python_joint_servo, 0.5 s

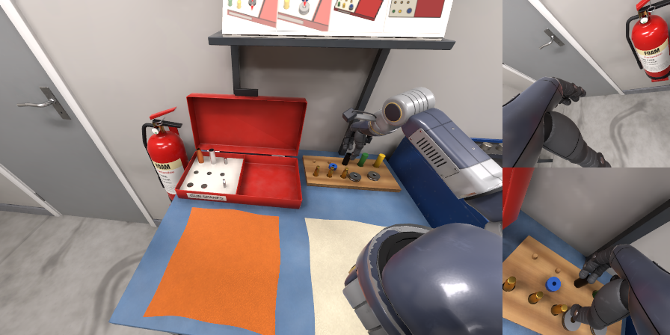R joints 93 85 -69 92 69 -78 26, 432 -546 973, 0 0 -100, 86 -50 0, 39, tips 15 20 125, 24 74 126, 6 74 125, -10 40 66, -21 39 59. L joints 50 98 -32 81 68 -115 20, 494 320 1178, 0 0 -100, -100 0 0, 96, tips 15 12 123, 21 -106 124, 4 -106 125, -13 -107 122, -28 -104 102. Torso joints 485. Base. Head -24 42. Camera 109 -34 1353, 68 -30 -67, -41 -91 0
right.servo_j([1.630, 1.480, -1.204, 1.609, 1.203, -1.355, 0.453])
right.gripper.move(0.039)
right.move_thumb(0.015, 0.020, 0.125)
right.move_index(0.024, 0.074, 0.126)
right.move_middle(0.006, 0.074, 0.125)
right.move_ring(-0.010, 0.040, 0.066)
right.move_little(-0.021, 0.039, 0.059)
left.servo_j([0.871, 1.712, -0.557, 1.421, 1.187, -2.015, 0.356])
left.gripper.move(0.096)
left.move_thumb(0.015, 0.012, 0.123)
left.move_index(0.021, -0.106, 0.124)
left.move_middle(0.004, -0.106, 0.125)
left.move_ring(-0.013, -0.107, 0.122)
left.move_little(-0.028, -0.104, 0.102)
torso.move(0.485)
base.move(0.000, 0.000, 0.000)
head.move(-0.418, 0.734)

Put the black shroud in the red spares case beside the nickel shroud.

right.servo_j([1.548, 1.460, -1.224, 1.385, 1.190, -1.268, 0.317])
right.move_thumb(0.015, 0.019, 0.125)
left.servo_j([0.870, 1.718, -0.555, 1.416, 1.188, -2.016, 0.355])
torso.move(0.483)
